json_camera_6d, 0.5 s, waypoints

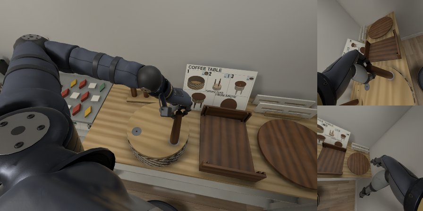R 478 77 184, 0 62 78, 60 -62 50, 96, tips 15 -12 123, 21 106 124, 4 106 125, -13 107 122, -28 104 102. L 76 37 575, -1 61 79, -96 21 -18, 10, tips 16 -29 124, 15 -65 125, 7 -43 71, -10 -40 63, -21 -40 56. Base. Head 37 52. Camera 1642, 0 -62 -78
{"right": {"position": [0.478, 0.077, 0.184], "rotation": [-0.797, -0.474, 0.375, 0.604, -0.625, 0.495], "gripper": 0.096, "thumb": [0.015, -0.012, 0.123], "index": [0.021, 0.106, 0.124], "middle": [0.004, 0.106, 0.125], "ring": [-0.013, 0.107, 0.122], "little": [-0.028, 0.104, 0.102]}, "left": {"position": [0.076, 0.037, 0.575], "rotation": [0.270, 0.763, -0.588, -0.963, 0.205, -0.176], "gripper": 0.010, "thumb": [0.016, -0.029, 0.124], "index": [0.015, -0.065, 0.125], "middle": [0.007, -0.043, 0.071], "ring": [-0.010, -0.040, 0.063], "little": [-0.021, -0.040, 0.056]}, "base": [0.000, 0.000, 0.000], "head": [0.648, 0.901]}

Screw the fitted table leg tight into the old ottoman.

{"right": {"position": [0.479, 0.077, 0.184], "rotation": [-0.797, -0.474, 0.374, 0.604, -0.625, 0.495], "gripper": 0.096, "thumb": [0.015, -0.012, 0.123], "index": [0.021, 0.106, 0.124], "middle": [0.004, 0.106, 0.125], "ring": [-0.013, 0.107, 0.122], "little": [-0.028, 0.104, 0.102]}, "left": {"position": [0.077, 0.037, 0.575], "rotation": [-0.463, 0.700, -0.544, -0.886, -0.363, 0.288], "gripper": 0.000, "thumb": [0.019, -0.063, 0.110], "index": [0.022, -0.033, 0.110], "middle": [0.007, -0.043, 0.066], "ring": [-0.010, -0.041, 0.057], "little": [-0.021, -0.040, 0.053]}, "base": [0.000, 0.000, 0.000], "head": [0.647, 0.901]}
